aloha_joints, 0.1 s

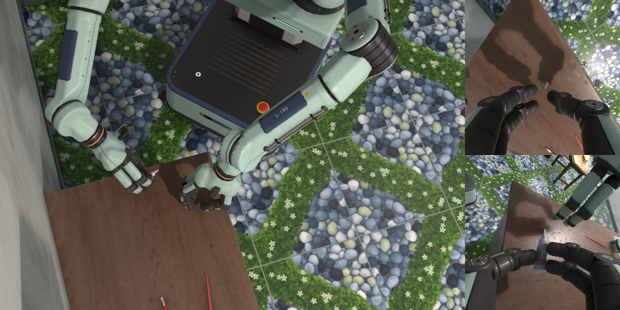R joints 3 72 12 50 -4 71 -78, 771 10 60, -2 71 -71, 63 56 54, 11, tips 0 -19 159, 15 15 160, -15 15 160. L joints 13 53 23 84 -59 42 -56, 754 159 44, 29 -19 -94, -16 96 -24, 14, tips 0 19 177, 15 -18 178, -15 -18 178. Torso joints 456. Camera 1221 328 1697, -35 -9 -93, -46 88 9
[0.226, 0.933, 0.401, 1.470, -1.035, 0.734, -0.977, 0.09, 0.000, 0.019, 0.177, 0.015, -0.018, 0.178, -0.015, -0.018, 0.178, 0.057, 1.251, 0.217, 0.871, -0.077, 1.240, -1.356, 0.07, 0.000, -0.019, 0.159, 0.015, 0.015, 0.160, -0.015, 0.015, 0.160, 0.456]

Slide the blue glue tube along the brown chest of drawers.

[0.226, 0.951, 0.391, 1.468, -1.040, 0.712, -0.964, 0.09, 0.000, 0.019, 0.177, 0.015, -0.018, 0.178, -0.015, -0.018, 0.178, 0.057, 1.250, 0.217, 0.872, -0.077, 1.240, -1.356, 0.00, 0.000, -0.010, 0.154, 0.015, 0.008, 0.157, -0.015, 0.008, 0.156, 0.456]
